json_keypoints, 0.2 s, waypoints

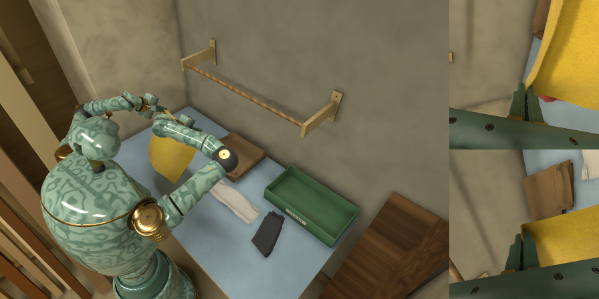R 501 -39 369, 78 -11 -61, -61 9 -79, 2. L 527 213 366, 78 -10 -62, -61 9 -79, 2. Base. Camera -148 -704 1158, 56 44 -70, 60 -80 -2
{"right": {"points": [407.5, -25.5, 442.6, 507.8, -40.2, 377.5, 494.4, -38.1, 360.2]}, "left": {"points": [433.8, 225.3, 440.3, 520.8, 214.5, 357.6, 534.2, 212.5, 374.9]}, "base": [0.0, 0.0, 0.000]}

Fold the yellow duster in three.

{"right": {"points": [402.8, -36.7, 449.7, 493.6, -48.5, 371.4, 477.4, -46.5, 355.6]}, "left": {"points": [424.6, 214.5, 446.9, 500.3, 206.8, 353.5, 514.6, 205.2, 367.4]}, "base": [-0.1, -0.1, 0.000]}
